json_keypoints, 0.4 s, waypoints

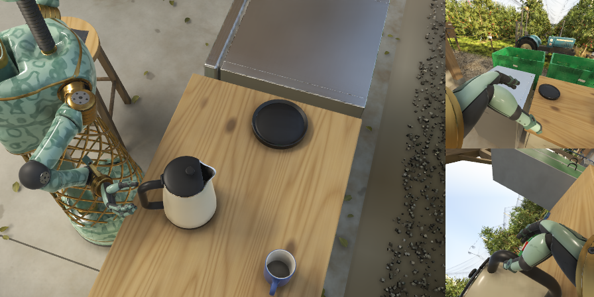R 104 -457 153, 82 -43 38, -48 -88 4, 52, tips 13 7 105, 18 71 106, 4 72 105. L 389 42 351, -4 -74 -67, -100 7 -1, 81, tips 13 10 103, 18 -89 104, 3 -89 105. Camera 103 -1013 1300, 21 44 -87, 90 -44 0
{"right": {"points": [6.0, -406.2, 107.3, 121.4, -425.6, 151.9, 87.2, -489.0, 154.8], "thumb": [12.7, 6.8, 104.7], "index": [17.7, 71.4, 105.6], "middle": [3.5, 71.7, 105.2]}, "left": {"points": [393.8, 131.2, 430.5, 338.5, 45.1, 350.1, 438.9, 38.5, 351.1], "thumb": [12.7, 10.3, 103.3], "index": [17.8, -89.0, 104.3], "middle": [3.4, -89.5, 105.3]}}

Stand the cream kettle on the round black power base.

{"right": {"points": [58.2, -420.8, 98.4, 166.7, -453.8, 142.8, 147.0, -490.4, 144.3], "thumb": [12.7, 23.7, 104.8], "index": [17.7, 57.4, 105.7], "middle": [3.5, 57.9, 105.2]}, "left": {"points": [394.1, 130.5, 430.3, 338.8, 44.4, 349.9, 439.2, 37.8, 350.9]}}
